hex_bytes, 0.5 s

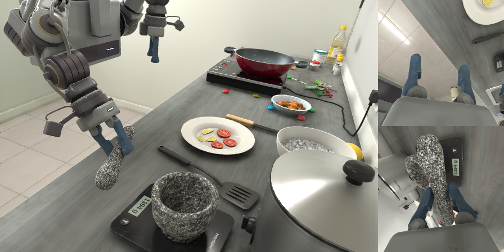R -109 310 448, 56 80 -23, -74 61 29, 25. L -93 227 865, -3 100 -5, 26 -4 -96, 72. Base. Camera 468, 5 48 88, 100 -10 0

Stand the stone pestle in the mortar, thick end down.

74956582F957681C42FFF800800800800800800000800800800
